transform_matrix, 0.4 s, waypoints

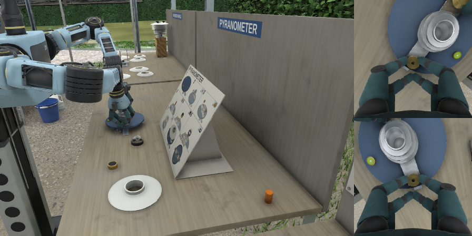R 384 -31 49, 6 16 -98, 94 -34 0, 17, tips 17 -16 129, 19 17 131, -19 5 126, -19 -5 126. L 383 125 48, 7 -10 -99, -82 -57 0, 16, tips 19 16 129, 19 -16 130, -19 -4 126, -19 5 126. Base. Camera 436 -1040 498, 16 90 -41, 98 -19 -3
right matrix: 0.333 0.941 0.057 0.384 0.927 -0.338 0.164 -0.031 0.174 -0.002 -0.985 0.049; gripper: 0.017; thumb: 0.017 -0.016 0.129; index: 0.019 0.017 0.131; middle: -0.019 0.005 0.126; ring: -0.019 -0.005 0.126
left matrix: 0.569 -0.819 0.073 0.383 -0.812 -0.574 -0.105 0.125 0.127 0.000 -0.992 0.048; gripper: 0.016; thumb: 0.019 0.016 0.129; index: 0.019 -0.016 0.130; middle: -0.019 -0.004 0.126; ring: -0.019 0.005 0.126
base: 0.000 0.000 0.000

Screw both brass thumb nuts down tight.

right matrix: 0.445 0.893 0.070 0.381 0.881 -0.451 0.143 -0.032 0.159 -0.002 -0.987 0.049; gripper: 0.002; thumb: 0.018 0.017 0.109; index: 0.019 -0.032 0.088; middle: -0.019 -0.030 0.093; ring: -0.019 0.030 0.093
left matrix: 0.570 -0.819 0.071 0.381 -0.812 -0.574 -0.104 0.127 0.126 0.001 -0.992 0.049; gripper: 0.001; thumb: 0.019 -0.018 0.108; index: 0.019 0.032 0.089; middle: -0.019 0.031 0.094; ring: -0.019 -0.031 0.094
